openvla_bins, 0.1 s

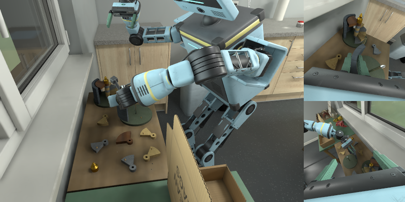R -153 -368 954, -15 93 -34, -98 -10 16, 110. L -162 -3 933, -35 7 94, 90 -25 35, 19. Base. Camera 639, 0 -83 -56

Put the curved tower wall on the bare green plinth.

128 128 128 128 128 128 255 128 124 132 128 139 136 1 128 128 128
